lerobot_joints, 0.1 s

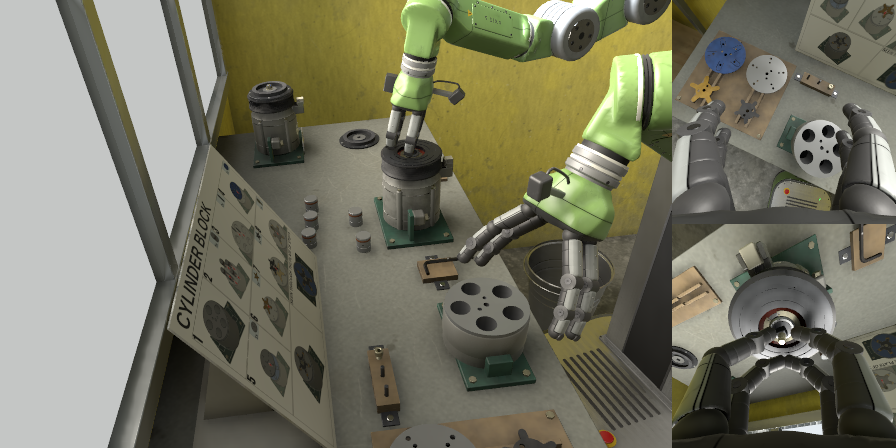R joints -7 -10 75 48 126 130 82, 548 -167 173, 16 -10 -98, 55 83 1, 15, tips 18 -15 144, 18 15 144, -18 6 142, -18 -5 141. L joints 10 -9 48 85 144 111 -123, 589 290 200, 54 9 -84, 21 -98 3, 126, tips 18 74 147, 18 -74 147, -18 -74 147, -18 74 147. Torso joints 776. Base. Camera 899 690 637, -19 -80 -57, -96 29 -8
{"right_j1.pos": -7.3, "right_j2.pos": -10.3, "right_j3.pos": 74.5, "right_j4.pos": 47.9, "right_j5.pos": 125.7, "right_j6.pos": 130.4, "right_j7.pos": 81.5, "right_grip.pos": 12, "right_thumb_x.pos": 17.9, "right_thumb_y.pos": -15.3, "right_thumb_z.pos": 143.8, "right_index_x.pos": 18.4, "right_index_y.pos": 15.4, "right_index_z.pos": 143.8, "right_middle_x.pos": -18.4, "right_middle_y.pos": 5.7, "right_middle_z.pos": 141.8, "right_ring_x.pos": -18.4, "right_ring_y.pos": -4.8, "right_ring_z.pos": 141.4, "left_j1.pos": 10.3, "left_j2.pos": -8.6, "left_j3.pos": 47.6, "left_j4.pos": 85.1, "left_j5.pos": 144.2, "left_j6.pos": 111.0, "left_j7.pos": -123.4, "left_grip.pos": 100, "left_thumb_x.pos": 18.4, "left_thumb_y.pos": 74.0, "left_thumb_z.pos": 146.6, "left_index_x.pos": 18.4, "left_index_y.pos": -74.1, "left_index_z.pos": 146.5, "left_middle_x.pos": -18.4, "left_middle_y.pos": -74.1, "left_middle_z.pos": 146.5, "left_ring_x.pos": -18.4, "left_ring_y.pos": 74.1, "left_ring_z.pos": 146.5, "t1.pos": 776.4, "forward.pos": 0.0, "left.pos": 0.0, "turn_left.pos": 0.0}

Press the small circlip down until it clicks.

{"right_j1.pos": -7.5, "right_j2.pos": -10.7, "right_j3.pos": 74.3, "right_j4.pos": 48.3, "right_j5.pos": 125.7, "right_j6.pos": 130.1, "right_j7.pos": 81.9, "right_grip.pos": 0, "right_thumb_x.pos": 18.9, "right_thumb_y.pos": -10.8, "right_thumb_z.pos": 142.7, "right_index_x.pos": 18.4, "right_index_y.pos": 6.3, "right_index_z.pos": 140.8, "right_middle_x.pos": -18.4, "right_middle_y.pos": 6.2, "right_middle_z.pos": 141.3, "right_ring_x.pos": -18.4, "right_ring_y.pos": -5.8, "right_ring_z.pos": 141.4, "left_j1.pos": 10.2, "left_j2.pos": -8.3, "left_j3.pos": 47.7, "left_j4.pos": 84.9, "left_j5.pos": 144.1, "left_j6.pos": 111.2, "left_j7.pos": -123.5, "left_grip.pos": 100, "left_thumb_x.pos": 18.4, "left_thumb_y.pos": 74.0, "left_thumb_z.pos": 146.6, "left_index_x.pos": 18.4, "left_index_y.pos": -74.1, "left_index_z.pos": 146.5, "left_middle_x.pos": -18.4, "left_middle_y.pos": -74.1, "left_middle_z.pos": 146.5, "left_ring_x.pos": -18.4, "left_ring_y.pos": 74.1, "left_ring_z.pos": 146.5, "t1.pos": 775.4, "forward.pos": 0.0, "left.pos": 0.1, "turn_left.pos": 0.0}
